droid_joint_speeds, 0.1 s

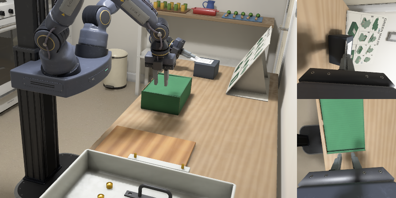R joints -6 37 2 98 -14 44 -73, 488 -117 134, 4 21 -98, 100 0 4, 30. L joints 68 46 22 111 -60 -44 82, 508 441 86, 95 -7 -31, 31 -3 95, 0. Torso joints 536. Base. Camera 823 -1417 644, -26 88 -40, 95 31 6

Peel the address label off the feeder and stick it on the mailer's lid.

[0.00, -0.02, 0.00, 0.03, 0.00, -0.01, 0.00, 0.73, 0.01, -0.33, 0.10, 0.13, -0.01, 0.12, 0.20, 1.00, -0.001, 0.000, 0.000, 0.00]
